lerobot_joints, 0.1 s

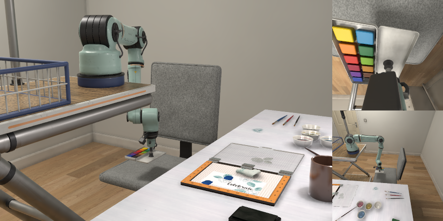R joints -20 90 -4 108 -12 -18 9, 628 -27 564, 0 0 -100, 38 -92 0, 0. Camera -768 -982 1193, 83 51 -23, 53 -85 0
{"j1.pos": -20.0, "j2.pos": 89.5, "j3.pos": -3.9, "j4.pos": 107.6, "j5.pos": -12.3, "j6.pos": -17.5, "j7.pos": 9.3, "grip.pos": 0}

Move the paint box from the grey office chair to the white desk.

{"j1.pos": -19.5, "j2.pos": 88.1, "j3.pos": -3.8, "j4.pos": 109.1, "j5.pos": -12.5, "j6.pos": -17.6, "j7.pos": 8.9, "grip.pos": 0}
